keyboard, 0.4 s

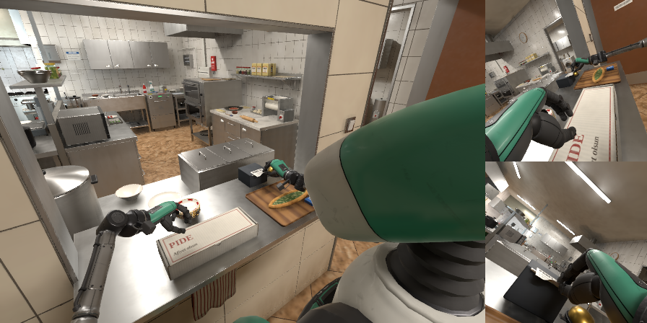R 117 516 994, -47 59 66, -35 -81 47, 0, tips 14 40 124, 23 50 126, 6 50 125, -10 40 63, -21 39 57. L -190 485 556, 45 85 27, -32 44 -84, 17, tips 15 -30 125, 24 -63 125, 7 -63 126, -10 -40 66, -21 -39 60. Base. Camera 606, 0 42 91, 100 0 0

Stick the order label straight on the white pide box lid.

R> a7 r9 w5 k7 l4 ring 0 0 -2 little -1 1 -3 L> x1
